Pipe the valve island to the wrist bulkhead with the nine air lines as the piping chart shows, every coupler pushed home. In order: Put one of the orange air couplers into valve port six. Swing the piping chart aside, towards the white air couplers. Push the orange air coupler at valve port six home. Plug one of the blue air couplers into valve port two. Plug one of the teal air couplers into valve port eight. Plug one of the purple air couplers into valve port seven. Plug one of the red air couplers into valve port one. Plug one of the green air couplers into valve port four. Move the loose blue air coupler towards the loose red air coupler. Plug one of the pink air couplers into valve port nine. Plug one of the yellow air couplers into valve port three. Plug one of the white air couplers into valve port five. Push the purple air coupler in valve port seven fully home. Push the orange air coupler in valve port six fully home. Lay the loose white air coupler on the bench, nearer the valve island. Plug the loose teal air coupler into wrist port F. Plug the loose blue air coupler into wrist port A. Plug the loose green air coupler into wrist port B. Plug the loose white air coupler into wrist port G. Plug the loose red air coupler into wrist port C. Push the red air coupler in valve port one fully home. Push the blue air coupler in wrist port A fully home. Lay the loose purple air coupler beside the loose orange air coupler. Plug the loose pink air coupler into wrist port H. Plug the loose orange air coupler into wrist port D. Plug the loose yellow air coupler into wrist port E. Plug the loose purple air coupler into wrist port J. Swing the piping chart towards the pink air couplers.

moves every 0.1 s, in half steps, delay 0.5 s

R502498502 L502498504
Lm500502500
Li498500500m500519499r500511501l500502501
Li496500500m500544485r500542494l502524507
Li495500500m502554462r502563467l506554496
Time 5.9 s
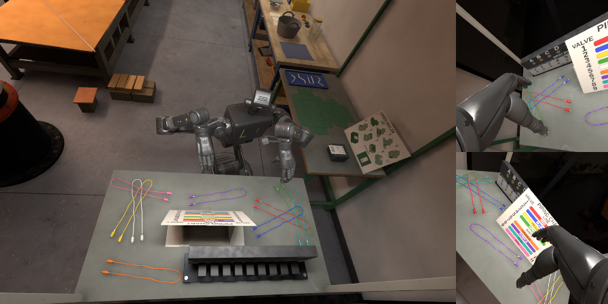C554 R508721393500600500538500407096t515488623i521606624m504606625r487607622l472604602e449726442 L597717381500600500462500593096t515512623i521394624m504394625r487393622l472396602e641715440

Lm502539457r503548448l507560467
Li498500500m502515471l505536455
Lm501504488l501509467
Lm500501494l500499486
Lm500500496r500500498l500499496
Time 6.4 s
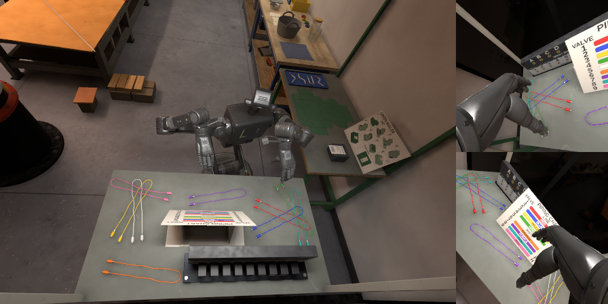C554 R508721393500600500538500407096t515488623i521606624m504606625r487607622l472604602e449726442 L597717381500600500462500593091t515512623i519395624m504419622r487412622l472404606e641715440

Rm500498500 Lr500500496l500499497
Ri498500500m500481499r500489501l500498501 Lr500500498
Ri496500500m500456485r500458494l502476507 Lr500500498
Ri495500500m502446462r502437467l506446496
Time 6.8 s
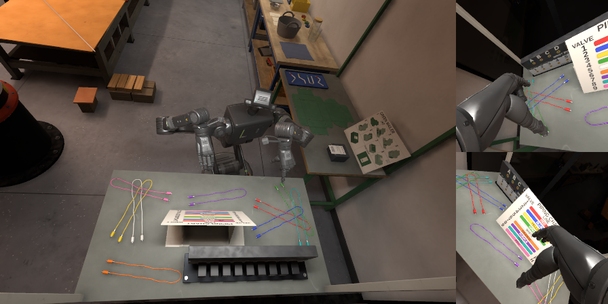C554 R508721393500600500538500407096t515488623i521606624m504606625r487607622l472604602e449726442 L597717381500600500462500593072t515512623i515395624m506456579r490460571l479462565e641715440

Rm502461457r503452448l507440467
Ri498500500m502484471l505464455
Rl501491467
Rm500499494l500501486
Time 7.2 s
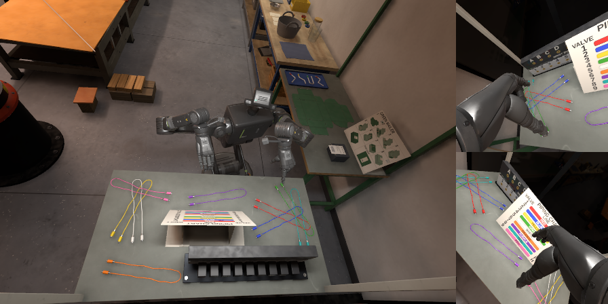C554 R508721393500600500538500407096t515488623i521606624m504600625r487604622l472604603e449726442 L597717381500600500462500593072t515512623i515394624m506456575r490460567l478461560e641715440

Rm500500495r500500498l500501496
R500492504r500501496l500501497 L500492504
R500480506r500500498e497482512 L500480506e492484504
R500466508498500500500r500500498e493462522 L498464506498500500500e488472507
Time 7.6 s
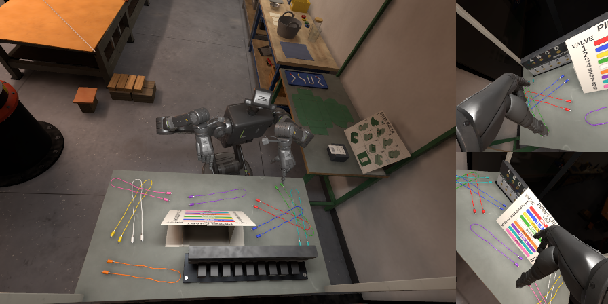C554 R508721393500600500538500407071t515488623i516604624m506544581r490540574l479537575e449726442 L597717381500600500462500593072t515512623i515394624m506456575r490460567l478461560e641715440

R500452510e491442528 L498450508e486460511
R500444508e493432530 L500442508e481456511
R500438504e497426530 L502440504e476454509
R502444500e497434526 L502446500e478458507
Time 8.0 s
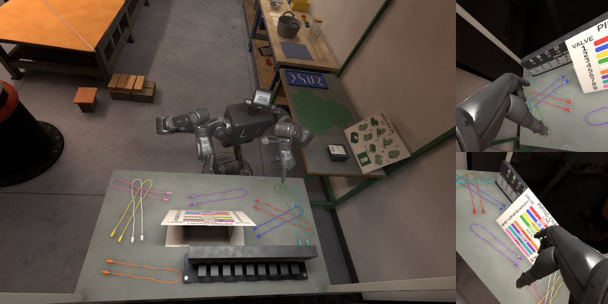C554 R508721393500600500538500407072t515488623i515606624m506543574r490540568l479539561e449726442 L597717381500600500462500593072t515512623i515394624m506456575r490460567l478461560e641714440

R502450500e497440520 L502452500e482460507
R502456500e495446516 L502456500e486462507
R502452500e497444516 L502454502e486460507
R502452500e497444516 L502454502e486460507
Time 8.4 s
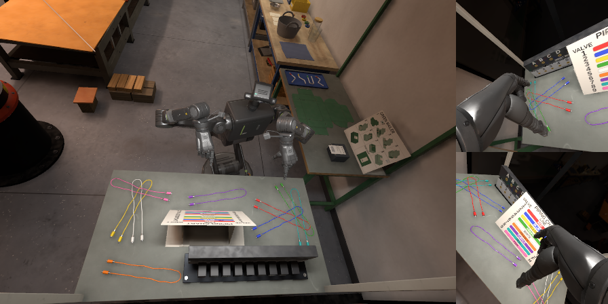C554 R508713394500600500538500407072t515488623i515606624m506543574r490540567l478539560e448715447 L596708382500600500462500593072t515512623i515394624m506456575r490460567l478461560e639707442

R504454502e497446514 L502456502e486462505
R504454500e497446514 L504456500e486462505
R504454500e499446512 L504456500e486462505
R502456500e499450510 L504460498e486464503
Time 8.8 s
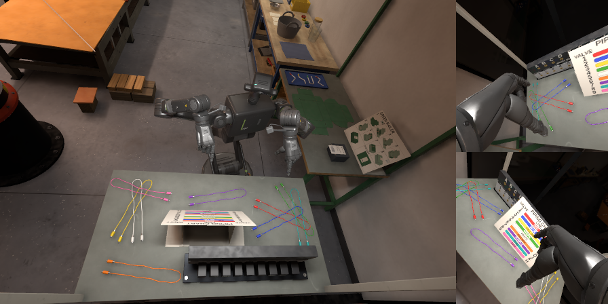C554 R507703394500600500538500407072t515488623i515606624m506543574r490540567l478539560e448702452 L596698382500600500462500593072t515512623i515394624m506456575r490460567l478461560e635699444

R502458500e499450510 L502458500e486462503
R502460498e496452508 L502462500e490464503
R504470500e494460506 L504470500500500500500e494470500
R504484500e496476504
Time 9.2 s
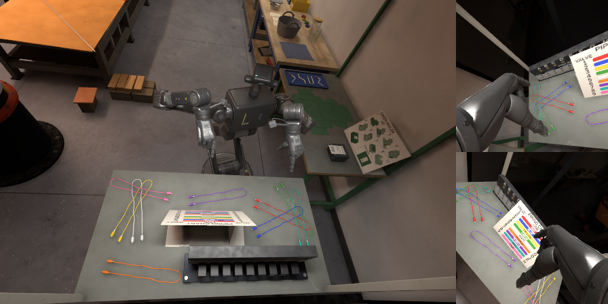C554 R508694394500600500538500408072t515488623i515606624m506543574r490540567l478539560e447690455 L596689382500600500462500593072t515512623i515394624m506456575r490460567l478461560e633691445

R504494500500500500500
hold
R502496502
hold
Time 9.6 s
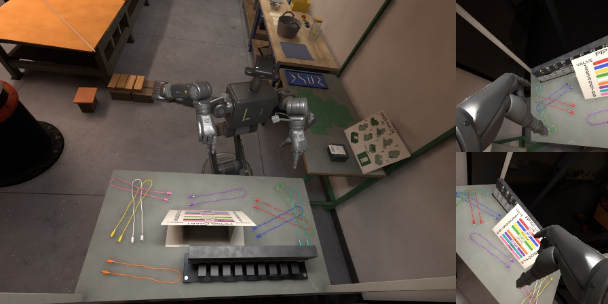C554 R508686394500600500538500407072t515488623i515606624m506543574r490540567l478539560e447679457 L596682381500600500462500593072t515512623i515394624m506456575r490460567l478461560e631684445

hold
E506502
L502498502 E527511
E557523
